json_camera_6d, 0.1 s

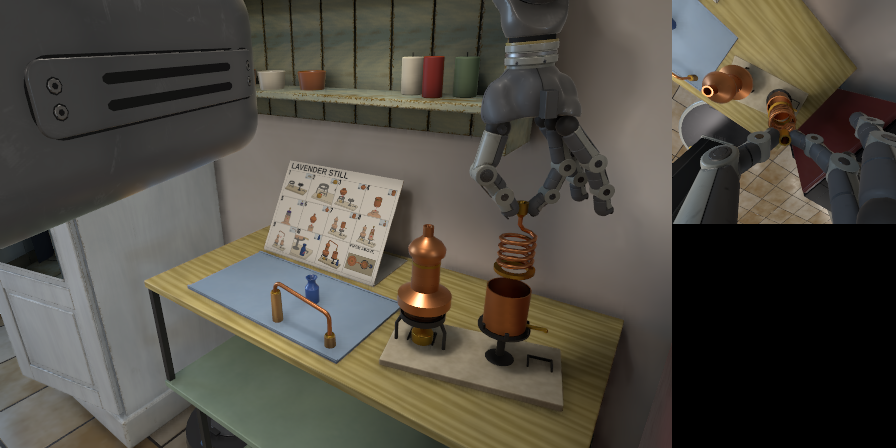R 254 -31 610, 9 93 37, 100 -9 -2, 10, tips 0 -17 175, 30 94 176, 0 16 178, -30 94 176. Base. Camera 484, -2 -93 -38
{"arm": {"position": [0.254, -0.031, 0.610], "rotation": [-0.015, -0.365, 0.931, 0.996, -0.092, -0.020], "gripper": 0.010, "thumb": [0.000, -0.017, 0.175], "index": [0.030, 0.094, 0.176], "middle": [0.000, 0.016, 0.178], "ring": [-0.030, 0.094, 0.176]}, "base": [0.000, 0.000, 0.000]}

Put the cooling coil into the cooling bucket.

{"arm": {"position": [0.253, -0.027, 0.612], "rotation": [-0.014, -0.367, 0.930, 0.995, -0.096, -0.023], "gripper": 0.000, "thumb": [0.000, -0.007, 0.171], "index": [0.030, 0.094, 0.176], "middle": [0.000, -0.001, 0.170], "ring": [-0.030, 0.094, 0.176]}, "base": [0.000, 0.000, 0.000]}
